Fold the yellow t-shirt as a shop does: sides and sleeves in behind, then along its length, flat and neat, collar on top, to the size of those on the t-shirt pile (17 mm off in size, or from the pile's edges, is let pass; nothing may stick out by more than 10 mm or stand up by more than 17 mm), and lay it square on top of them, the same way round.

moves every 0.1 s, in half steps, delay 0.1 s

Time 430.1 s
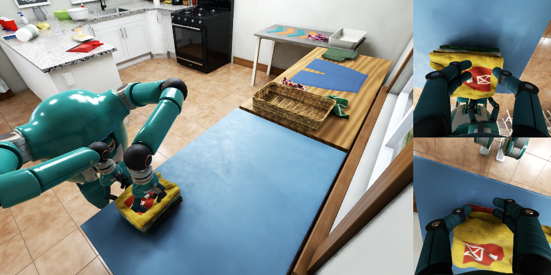C541 R408679371500600500537500593038t500472646i512527647m488527647e374596309 L448658344492600502442497419037t500528645i512473647m488473646e471590416

R502502497
hold
R501500498
hold
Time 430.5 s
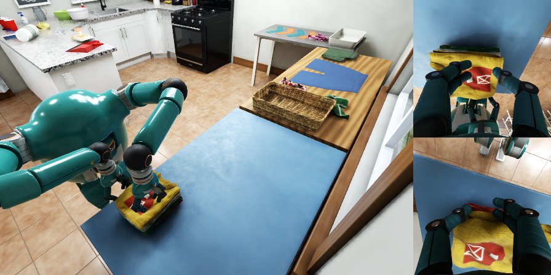C541 R408680371500600500537500593038t500472646i512527647m488527647e374596309 L448658344492600502442497419037t500528645i512473647m488473646e471590416

hold
R496498505 L494500495
R491496508500502500500 L489502489
R488494509 L484502485
R488492506500502500500 L482502484
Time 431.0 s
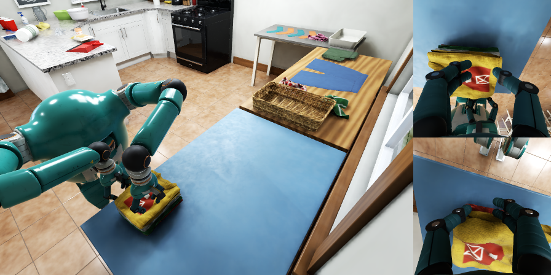C541 R408679372500600500537500593038t500472646i512527647m488527647e374595309 L447658343492600502442497419037t500528645i512473647m488473646e470590415

R492488501500504500500 L481504485
R494482498498506499500 L481504485
R495474494498508499500 L481506485
R494468488498508499500 L479508484
